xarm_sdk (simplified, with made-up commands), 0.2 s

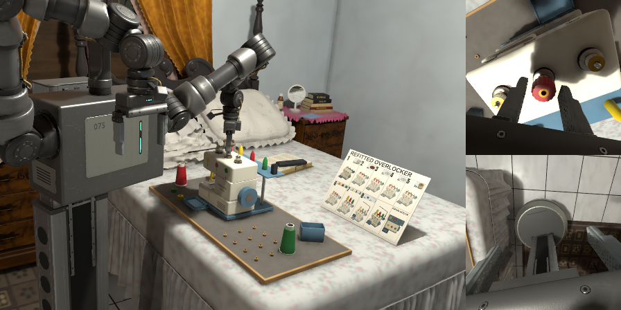R 373 -110 1222, 0 0 -100, 0 -100 0, 110. L 15 660 981, 0 0 -100, -59 81 0, 41. Base. Camera 1148 -764 1529, -58 75 -30, 77 63 7
right.set_servo_cartesian([372.9, -110.0, 1221.9, 180.0, 0.1, 0.0])
right.set_gripper_position(850)
left.set_servo_cartesian([15.0, 660.1, 980.8, 179.9, 0.3, -144.1])
left.set_gripper_position(318)
base.move(0.0, 0.0, 0.0)

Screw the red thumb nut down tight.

right.set_servo_cartesian([372.8, -110.3, 1221.9, 180.0, 0.1, 0.0])
left.set_servo_cartesian([14.8, 660.0, 980.4, 180.0, 0.0, -113.3])
